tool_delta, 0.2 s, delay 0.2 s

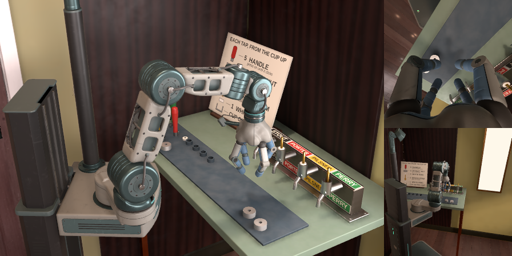R 164 861 1392, 0 100 1, 91 -1 42, 50, tips 0 -35 157, 35 0 157, 0 35 157, -34 0 157. Base. Camera 1011, -1 46 89, 100 2 0

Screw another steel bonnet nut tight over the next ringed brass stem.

R459468561500500438501i500500500m500501500r500500500 B500500500
